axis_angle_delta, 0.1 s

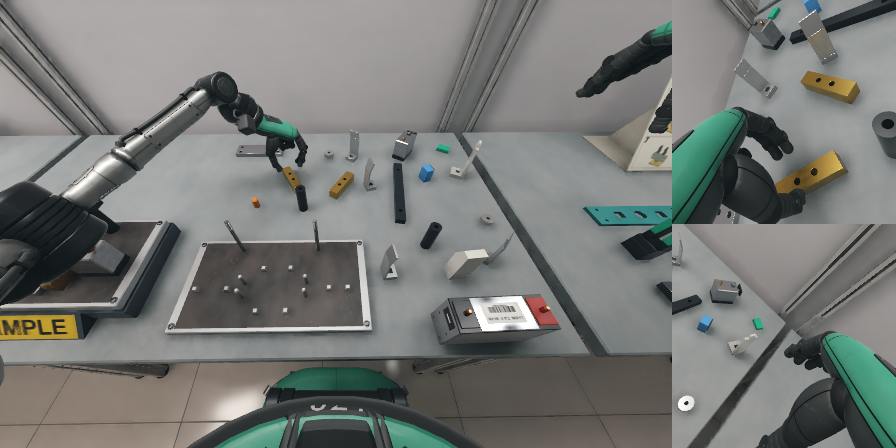R 494 -438 275, 0 1 -100, 98 18 0, 96, tips 15 -12 123, 21 106 124, 4 106 125, -13 107 122, -28 104 102. L 626 125 64, -1 0 -100, -50 86 0, 39, tips 15 -20 124, 23 -74 125, 7 -74 125, -10 -40 66, -21 -39 60. Base. Head 0 45. Camera 136 0 435, 61 0 -79, 0 -100 0

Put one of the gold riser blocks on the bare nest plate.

right position: 0.0 0.1 0.0; rotation: -0.89 0.42 -0.21 0.1; thumb: 0.0 0.0 0.0; index: 0.0 0.0 0.0; middle: 0.0 0.0 0.0; ring: 0.0 0.0 0.0; little: 0.0 0.0 0.0
left position: 0.2 -0.2 -0.3; rotation: -0.19 -0.47 -0.86 0.8; gripper: 4.1; thumb: 0.0 0.1 0.0; index: 0.0 -0.1 0.0; middle: 0.0 -0.1 0.0; ring: 0.0 0.0 0.0; little: 0.0 0.0 0.0
base: 0.0 0.0 0.0
